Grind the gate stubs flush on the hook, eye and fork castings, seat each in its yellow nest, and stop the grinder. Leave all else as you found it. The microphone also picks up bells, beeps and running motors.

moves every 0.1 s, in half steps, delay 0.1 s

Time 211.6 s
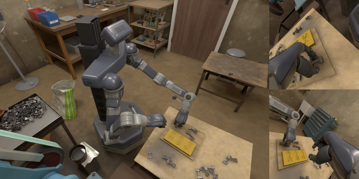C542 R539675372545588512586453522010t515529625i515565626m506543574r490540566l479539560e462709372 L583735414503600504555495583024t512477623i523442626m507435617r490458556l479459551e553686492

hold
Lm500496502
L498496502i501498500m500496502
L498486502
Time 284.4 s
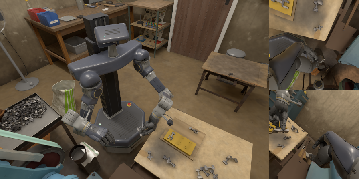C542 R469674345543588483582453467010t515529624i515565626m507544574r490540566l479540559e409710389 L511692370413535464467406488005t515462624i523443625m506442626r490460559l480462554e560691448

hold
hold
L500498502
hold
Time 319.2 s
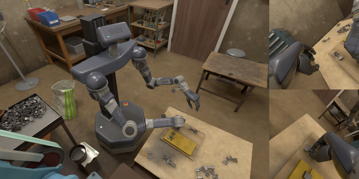C542 R578735409500600500545500589000t515536625i516557626m507544574r490540566l479540559e493689374 L611707429525591466446542573027t514470624i522418626m505438627r490460559l479463554e539714512

Rt502517493i503480492m500500497
Rt502518493m500500497r500500497l501501498
Rm500500497r500500497l501501498
Rm500500497l501501498
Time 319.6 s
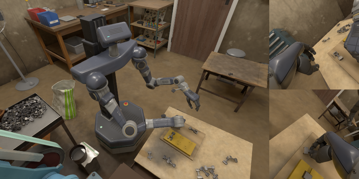C542 R578735409500600500545500589000t514536624i521554626m507544570r490540562l479540556e493689374 L611707429525591466446542573027t514470624i522418626m505438627r490460559l479463554e539714511

Rt504518494m500500497r500500497l500500498
hold
Rt505518493m500500497r499501497l500500498
hold
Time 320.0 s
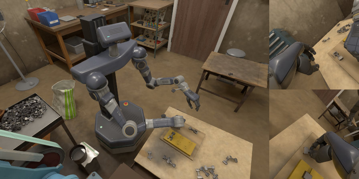C542 R578735409500600500545500589000t514536624i521554626m507544566r491540559l479541553e493689374 L611707429525591466446542573027t514470624i522418626m505438627r490460559l479463554e539714511

hold
Rt506517494i499481492m500501498r500501499l500501499
hold
Ri502482493r500501499l500501499
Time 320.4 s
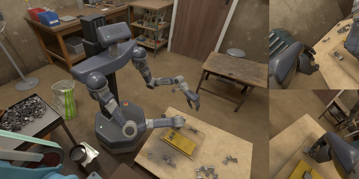C542 R577735409500600500545500589000t515536624i516555626m507544563r490541557l478541552e493689374 L611707429525591466446542573027t514470624i522418626m505438627r490460559l479463554e539714511

hold
Ri503483493r500501499l501499501
hold
hold
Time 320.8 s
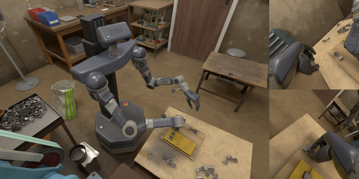C542 R578735409500600500545500589000t518535624i518555626m507545563r490542556l478541552e493689374 L611707429525591466446542573027t514470624i522418626m505438627r490460559l479463554e539714512

Rl501499501
hold
Rl501499501
hold
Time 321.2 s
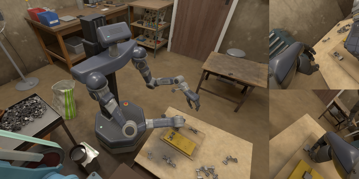C542 R577735409500600500545500589000t518535624i516554626m507545563r490542556l479540552e493689374 L611707429525591466446542573027t514470624i522418626m505438627r490460559l479463554e539714512

hold
hold
hold
hold
